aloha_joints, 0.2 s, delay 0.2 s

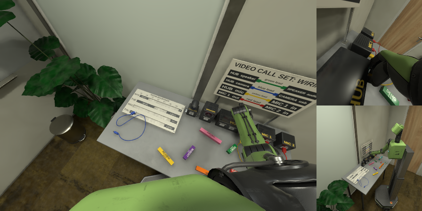R joints 12 34 51 -83 120, 334 -564 37, 4 -4 -100, -67 -74 0, 10, tips 11 35 123, 25 58 125, 7 61 125, -10 43 55. Torso joints 904. Base. Head -9 57. Camera 113 -7 818, 54 -8 -84, -15 -99 0
[0.206, 0.592, 0.895, -1.455, 2.091, 0.10, 0.011, 0.035, 0.123, 0.025, 0.058, 0.125, 0.007, 0.061, 0.125, -0.010, 0.043, 0.055, 0.904, 0.000, 0.000, 0.000, -0.150, 1.000]

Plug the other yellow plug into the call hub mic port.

[0.171, 0.599, 0.952, -1.431, 2.057, 0.00, 0.021, 0.074, 0.101, 0.020, 0.039, 0.116, 0.005, 0.038, 0.113, -0.010, 0.043, 0.055, 0.904, 0.000, 0.000, 0.000, -0.148, 1.000]
